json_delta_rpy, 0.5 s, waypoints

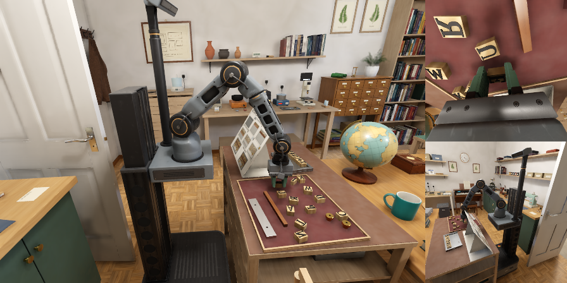R 464 -153 52, 1 0 -100, -99 13 -1, 33. Base. Camera 153 -907 574, 3 93 -38, 100 -5 -3

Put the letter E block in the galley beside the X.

{"arm": {"position": {"x": 72.8, "y": 57.7, "z": 29.5}, "rotation": {"roll": -0.1, "pitch": 0.0, "yaw": 0.2}, "grip": 0.29}}
